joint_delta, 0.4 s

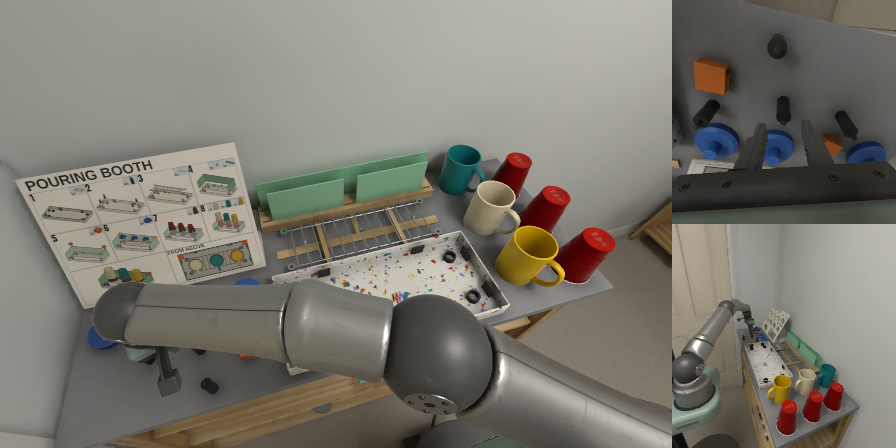R joints -56 58 8 51 -18 64 52, 436 610 82, 20 5 -98, -26 96 -1, 38. Torso joints 520. Base. Camera 162 392 682, 60 -16 -78, -28 -96 -1

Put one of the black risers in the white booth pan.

R501527495506498466504500 B500500500
